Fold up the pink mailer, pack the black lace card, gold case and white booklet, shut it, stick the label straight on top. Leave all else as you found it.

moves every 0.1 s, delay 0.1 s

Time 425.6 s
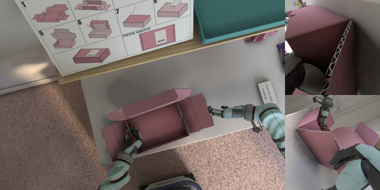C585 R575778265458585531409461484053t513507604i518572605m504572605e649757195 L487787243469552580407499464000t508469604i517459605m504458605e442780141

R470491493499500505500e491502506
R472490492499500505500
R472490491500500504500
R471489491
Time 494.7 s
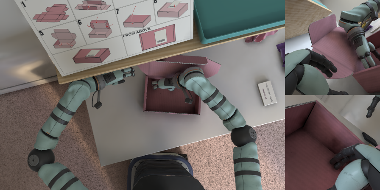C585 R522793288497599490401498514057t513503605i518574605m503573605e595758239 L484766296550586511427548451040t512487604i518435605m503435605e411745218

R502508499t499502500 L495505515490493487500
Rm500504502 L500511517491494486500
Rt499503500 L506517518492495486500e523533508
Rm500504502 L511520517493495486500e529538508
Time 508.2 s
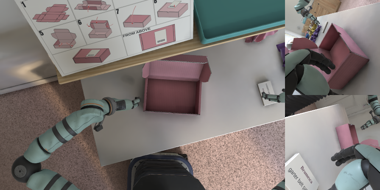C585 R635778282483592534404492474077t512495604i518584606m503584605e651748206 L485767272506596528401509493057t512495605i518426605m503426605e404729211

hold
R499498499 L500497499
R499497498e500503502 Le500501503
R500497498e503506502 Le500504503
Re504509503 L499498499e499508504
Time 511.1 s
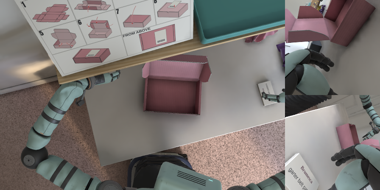C585 R635778282484593534404493474077t512495604i518584606m503584605e657758207 L462772300502594535402508483074t512504605i518418605m503418605e404747220

L468506540504495502500e514509520
L468506540505495502500
L468505539505495502500
L471505537504495501500
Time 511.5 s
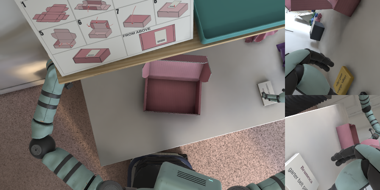C585 R635778282484593534404493474077t512495604i518584606m503584605e657758206 L447775319497592540403507477074t512504605i518418605m503418605e409751229

L478504528503496501500
L486502517502497501500
L493499508502498501500
hold
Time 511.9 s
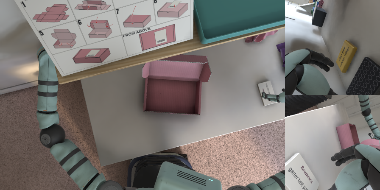C585 R635778282484593534404493474077t512495604i518584606m503584605e657758206 L437778332494590543404507472074t512504605i518418605m503418605e417753237

hold
hold
L500505498
L499513498500499500500
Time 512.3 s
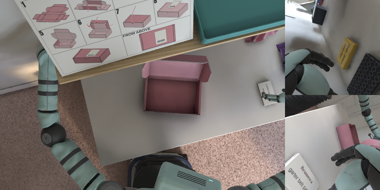C585 R635778282484593534404493474077t512495604i518584606m503584605e657758206 L436778332493590544404507471074t512504605i518418605m503418605e417753237

L499521498500498500500
L500525497500498500500t500498500i500504500m500502500
L500522497t500496500i500506500m500505500
L499517498t500496500i500506500
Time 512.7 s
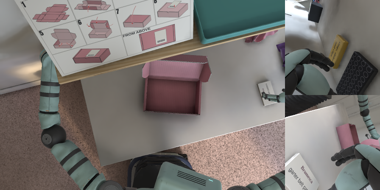C585 R635778282484593534404493474077t512495604i518584606m503584605e657758206 L436787332492590543405507469073t512504605i518419605m503418605e416757236

L500511499t500496500i500506500m500505500
L500505499t500496500i500506500m500505500
Lt500496500i500506500m500505500
Lt500496500i500506500m500505500
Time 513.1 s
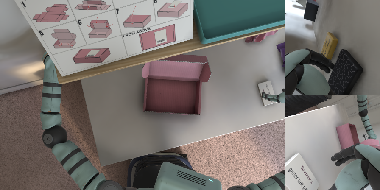C585 R635778282484593534404493474077t512495604i518584606m503584605e657758206 L436793332492590543405507469061t513499605i518426605m503424605e416760235

Lt500496500i500506500m500505500
Lt500496500i500506500m500505500
Lt500501500i500500501m500505500
Li500499500m500505500
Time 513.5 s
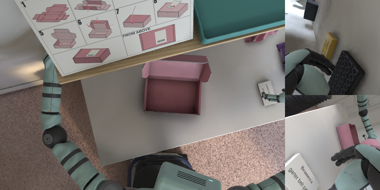C585 R635778282484593534404493474077t512495604i518584606m503584605e657758206 L436793332492590543405507469053t512496605i518432605m503430605e416760235

Lt501500500i500501500m500501500
Lt501492500i500505499m500501499
Lt501485500i500509499m500503499
Lt501481499i500511499m500505499
L500498498
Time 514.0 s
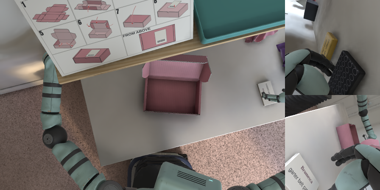C585 R635778282484593534404493474077t512495604i518584606m503584605e657758206 L436793332492590543405507469051t512496605i518433605m503432605e416760235

L500493498t501482499i499512499m500506499
L501487498t501483499
L504481494500501500500
L509477489500502500500e496490496
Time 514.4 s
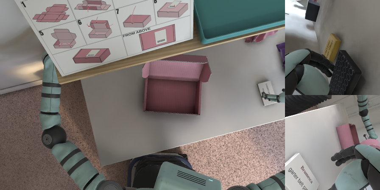C585 R635778282484593534404493474077t512495604i518584606m503584605e657758206 L436790331492590543405507469049t512495605i518432606m503434605e416759235

L516479480501505500500e490490490
L523483471500507500500
L528487465500508499500
L531489463500509499500
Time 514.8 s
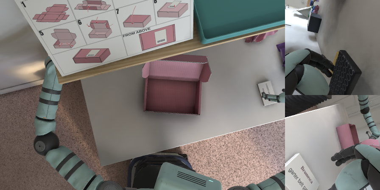C585 R635778282484593534404493474077t512495604i518584606m503584605e657757206 L445782322495590544403506476049t512495605i518432606m503434605e411754230

L532490462499510500500
L532490461499510500500
L532490461499510499500
L532490461499509499500
